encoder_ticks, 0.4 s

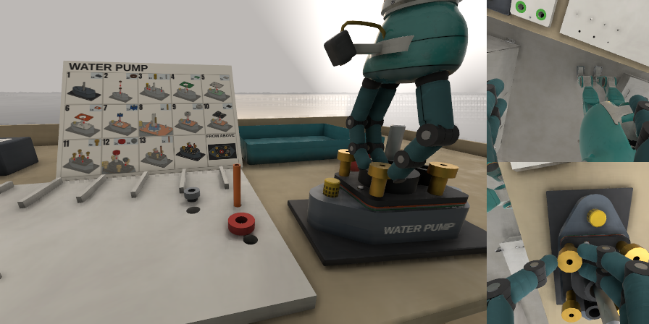R joints 58 91 -35 136 101 -93 83, 310 -296 113, 0 0 -100, 93 -37 0, 21, tips 0 -19 145, 12 18 146, -12 19 146. L joints 138 85 -83 101 -51 114 -37, 344 276 398, 0 0 -100, 0 -100 0, 126, tips 0 75 145, 12 -74 147, -12 -74 147. Torso joints 473. Base. Head -29 18. Camera 190 -45 188, 83 -45 -31, -48 -88 0
2703,3086,1652,3594,3192,995,2997,21,0,-19,145,12,18,146,-12,19,146,3619,3011,1109,3193,1469,3350,1629,126,0,75,145,12,-74,147,-12,-74,147,473,0,0,2048,1723,2256

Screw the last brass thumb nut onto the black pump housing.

2680,3072,1681,3591,3189,975,2402,22,0,-19,145,12,19,146,-12,20,146,3619,3011,1109,3193,1469,3350,1629,126,0,75,145,12,-74,147,-12,-74,147,473,0,0,2048,1725,2255
